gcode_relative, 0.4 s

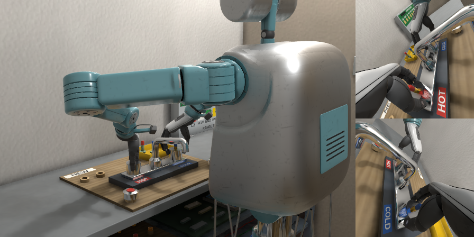R 440 -61 76, 2 0 -100, 70 72 1, 41, tips 14 18 124, 24 74 126, 6 74 125. L 446 142 77, 1 -2 -100, -69 72 -1, 41, tips 16 -18 124, 24 -75 126, 6 -74 125. Base. Camera -546 1053 546, 64 -73 -23, -75 -66 0

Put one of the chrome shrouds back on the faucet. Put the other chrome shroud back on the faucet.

T1 G91 G1 X0.0 Y0.0 Z0.0 A0.0 B0.0 C0.0 S54.1
T1 M100 (thumb) -0.6 -15.4 1.2
T1 M100 (index) 0.6 12.2 0.6
T1 M100 (middle) 0.0 11.7 1.1
T2 G91 G1 X0.0 Y0.0 Z0.0 A0.0 B0.0 C0.0 S53.6
T2 M100 (thumb) -0.7 15.2 1.2
T2 M100 (index) 0.7 -11.9 0.6
T2 M100 (middle) 0.0 -11.4 0.8
